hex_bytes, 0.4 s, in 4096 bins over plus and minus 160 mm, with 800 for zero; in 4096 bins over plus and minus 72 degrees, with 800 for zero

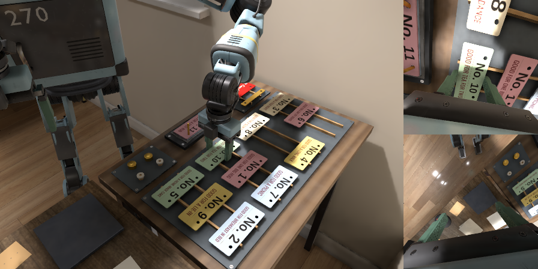R -358 372 461, 0 100 0, 95 0 32, 110. L 38 609 651, 0 100 1, 75 0 -66, 57. Base. Camera 627, -1 64 77, 100 2 0

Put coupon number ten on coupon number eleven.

80080080080080080000080D7E570C800800800890800800800
